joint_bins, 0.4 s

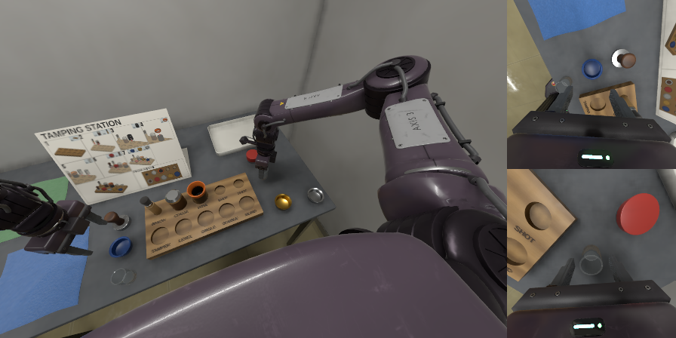R joints 98 37 -124 91 -60 6 90, 506 -217 57, 0 0 -100, 80 -60 0, 65. L joints 137 69 -146 119 -73 8 -157, 394 346 162, 0 0 -100, 94 -35 0, 70. Torso joints 773. Base. Camera 124 -25 654, 54 -21 -81, -36 -93 0

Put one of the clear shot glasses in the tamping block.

118 124 127 120 134 125 125 143 128 128 128 128 128 128 128 162 128 128 128 128
